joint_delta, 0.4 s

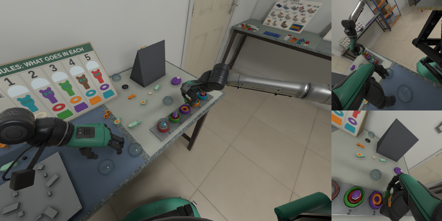R joints 83 69 -89 116 -128 53 -131, 517 -230 71, 0 0 -100, 98 17 0, 10, tips 17 29 106, 18 63 108, 7 44 65, -10 41 58, -21 41 53. L joints 69 72 -77 134 91 -52 -30, 337 113 82, 2 0 -100, -10 99 0, 56, tips 15 -11 124, 24 -82 126, 6 -82 125, -10 -40 66, -22 -39 59. Torso joints 239. Base. Head -14 42. Camera 137 -21 487, 63 -18 -76, -24 -97 3

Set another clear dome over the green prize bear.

R501500500500501501499496t499501499i501496498m500500500r500500501l500500500 L481545502498569488371501t501499500i500500500m500500500r500500499l500500499 B500500500
